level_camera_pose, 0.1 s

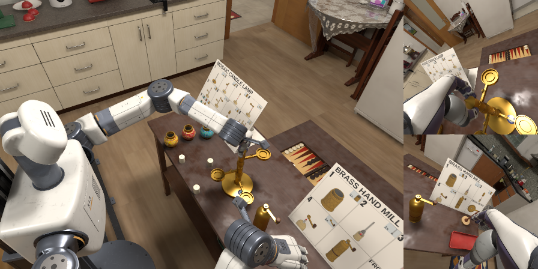R 188 733 258, 0 100 0, 98 0 21, 96, tips 15 -12 123, 21 106 124, 4 106 125, -13 107 122, -28 104 102. L 157 809 683, 0 100 0, -44 0 -90, 18, tips 15 -29 124, 24 -62 125, 6 -63 125, -9 -40 59, -21 -40 54. Base. Camera 1044, 0 72 69, 100 0 0
R547683315500600500598500521096t500500500i500500500m500500500r500500500l500500500 L539702421500600500456500410018t500500500i500500500m500500500r500500500l500500500 B500500500

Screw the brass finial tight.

L539703421500600500426500433003t502478492i498511497m500512495r499499498l500500499
